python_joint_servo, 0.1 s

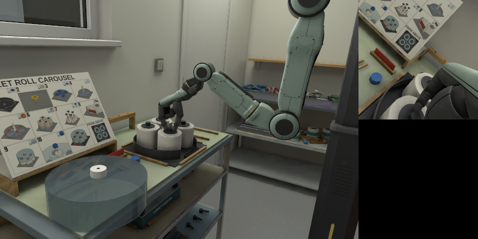R joints -14 -4 128 0 -87 1, 501 127 1008, 0 0 -100, 97 23 1, 8, tips 20 35 148, 22 69 149, 8 54 76, -13 52 67. Torso joints 772. Base. Camera -119 988 1342, 53 -80 -27, -82 -57 5
arm.servo_j([-0.250, -0.066, 2.229, -0.006, -1.512, 0.014])
arm.gripper.move(0.008)
arm.move_thumb(0.020, 0.035, 0.148)
arm.move_index(0.022, 0.069, 0.149)
arm.move_middle(0.008, 0.054, 0.076)
arm.move_ring(-0.013, 0.052, 0.067)
torso.move(0.772)
base.move(0.000, 0.000, 0.000)

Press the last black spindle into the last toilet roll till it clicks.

arm.servo_j([-0.251, -0.059, 2.235, -0.008, -1.530, 0.013])
arm.gripper.move(0.000)
arm.move_thumb(0.021, 0.049, 0.145)
arm.move_index(0.024, 0.056, 0.145)
arm.move_ring(-0.013, 0.051, 0.068)
